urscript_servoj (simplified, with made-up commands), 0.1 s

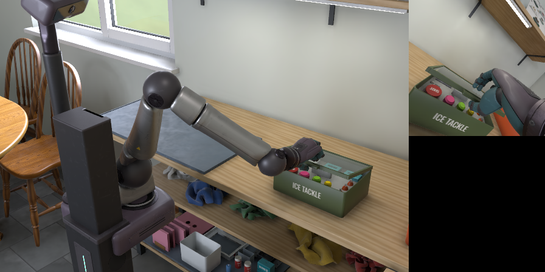R joints 95 29 32 101 81 51 -124, 425 -406 156, 62 -4 -79, 79 -3 62, 33, tips 15 23 124, 23 70 126, 6 71 126, -10 40 66, -21 39 60. Torso joints 598. Base. Camera -730 -1012 879, 67 60 -44, 66 -75 -2
servoj([1.6515, 0.5082, 0.5498, 1.7593, 1.4174, 0.8930, -2.1616])
rq_move(167)
set_thumb([0.015, 0.023, 0.124])
set_index([0.023, 0.070, 0.126])
set_middle([0.006, 0.071, 0.126])
set_ring([-0.010, 0.040, 0.066])
set_little([-0.021, 0.039, 0.060])
set_torso([0.598])
set_base([0.000, 0.000, 0.0000])

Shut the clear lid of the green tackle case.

servoj([1.6604, 0.5706, 0.5464, 1.7706, 1.4303, 0.9130, -2.2346])
rq_move(168)
set_middle([0.006, 0.071, 0.125])
set_little([-0.021, 0.039, 0.059])
